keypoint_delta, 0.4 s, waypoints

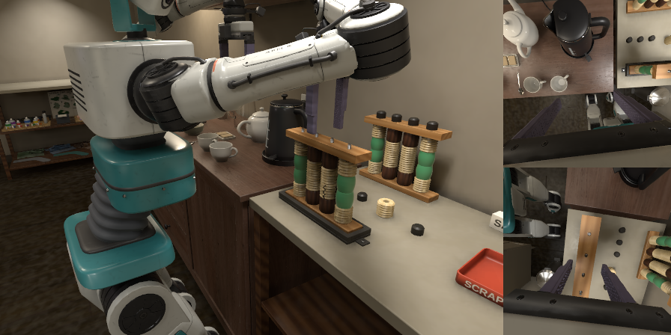R 171 204 774, 0 100 1, 87 -1 49, 70. L -48 129 1064, 0 100 0, 56 0 -83, 128. Base. Camera 443, -1 37 93, 100 2 0

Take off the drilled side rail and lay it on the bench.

R498531494498499498498500498 L500500501499500500499500500 B500500500
